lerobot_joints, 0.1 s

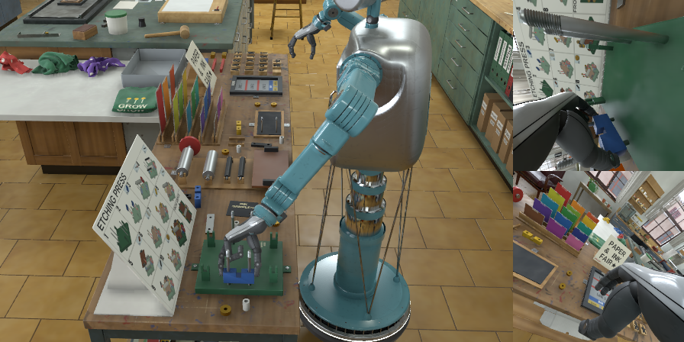R joints -19 61 46 136 67 -87 22, 352 -417 210, 0 0 -100, 100 0 0, 60, tips 15 10 124, 21 84 125, 4 85 125. L joints 31 105 -84 106 -4 -45 82, 249 713 52, -18 68 -71, -97 -26 0, 47, tips 14 -5 124, 15 -89 125, 6 -45 63. Torso joints 350. Base. Camera -74 1623 949, 25 -81 -53, -96 -29 0
{"right_j1.pos": -19.0, "right_j2.pos": 60.7, "right_j3.pos": 45.6, "right_j4.pos": 135.7, "right_j5.pos": 67.0, "right_j6.pos": -87.0, "right_j7.pos": 22.4, "right_grip.pos": 62, "right_thumb_x.pos": 15.3, "right_thumb_y.pos": 9.7, "right_thumb_z.pos": 124.2, "right_index_x.pos": 21.1, "right_index_y.pos": 84.1, "right_index_z.pos": 125.3, "right_middle_x.pos": 4.1, "right_middle_y.pos": 84.6, "right_middle_z.pos": 125.1, "left_j1.pos": 31.3, "left_j2.pos": 105.2, "left_j3.pos": -84.1, "left_j4.pos": 105.9, "left_j5.pos": -4.4, "left_j6.pos": -45.4, "left_j7.pos": 82.2, "left_grip.pos": 49, "left_thumb_x.pos": 14.4, "left_thumb_y.pos": -4.8, "left_thumb_z.pos": 124.5, "left_index_x.pos": 14.7, "left_index_y.pos": -89.2, "left_index_z.pos": 125.3, "left_middle_x.pos": 6.3, "left_middle_y.pos": -44.9, "left_middle_z.pos": 62.8, "t1.pos": 349.9, "forward.pos": 0.0, "left.pos": 0.0, "turn_left.pos": 0.0}

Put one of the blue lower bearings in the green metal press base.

{"right_j1.pos": -19.0, "right_j2.pos": 60.7, "right_j3.pos": 45.6, "right_j4.pos": 135.7, "right_j5.pos": 67.0, "right_j6.pos": -87.0, "right_j7.pos": 22.3, "right_grip.pos": 62, "right_thumb_x.pos": 15.4, "right_thumb_y.pos": 9.4, "right_thumb_z.pos": 124.2, "right_index_x.pos": 21.0, "right_index_y.pos": 84.4, "right_index_z.pos": 125.4, "right_middle_x.pos": 4.2, "right_middle_y.pos": 84.8, "right_middle_z.pos": 125.1, "left_j1.pos": 31.1, "left_j2.pos": 103.4, "left_j3.pos": -84.9, "left_j4.pos": 104.4, "left_j5.pos": -5.6, "left_j6.pos": -45.8, "left_j7.pos": 83.4, "left_grip.pos": 35, "left_thumb_x.pos": 15.4, "left_thumb_y.pos": -12.8, "left_thumb_z.pos": 124.5, "left_index_x.pos": 15.7, "left_index_y.pos": -81.2, "left_index_z.pos": 125.3, "left_middle_x.pos": 6.3, "left_middle_y.pos": -44.9, "left_middle_z.pos": 62.8, "t1.pos": 350.0, "forward.pos": 0.0, "left.pos": 0.0, "turn_left.pos": 0.0}
